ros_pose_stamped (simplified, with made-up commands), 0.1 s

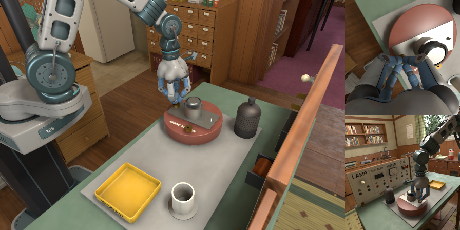R 449 319 111, 9 -1 -100, 26 -96 4, 7, tips 0 -13 158, 13 0 158, 0 13 158, -13 0 158. Camera 767 -296 584, -37 69 -63, 89 46 -3
pose: {position: {x: 0.4488, y: 0.3191, z: 0.1108}, orientation: {x: 0.990, y: 0.132, z: 0.044, w: 0.013}}
gripper: {position: 0.0069}
thumb: {thumb_x: 0.0000, thumb_y: -0.0130, thumb_z: 0.1576}
index: {index_x: 0.0133, index_y: 0.0000, index_z: 0.1577}
middle: {middle_x: 0.0000, middle_y: 0.0129, middle_z: 0.1576}
ring: {ring_x: -0.0132, ring_y: 0.0000, ring_z: 0.1576}

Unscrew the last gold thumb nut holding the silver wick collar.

pose: {position: {x: 0.4483, y: 0.3188, z: 0.1091}, orientation: {x: 0.994, y: -0.101, z: 0.047, w: 0.002}}
gripper: {position: 0.0062}
thumb: {thumb_x: 0.0000, thumb_y: -0.0131, thumb_z: 0.1578}
index: {index_x: 0.0130, index_y: 0.0000, index_z: 0.1575}
middle: {middle_x: 0.0000, middle_y: 0.0127, middle_z: 0.1569}
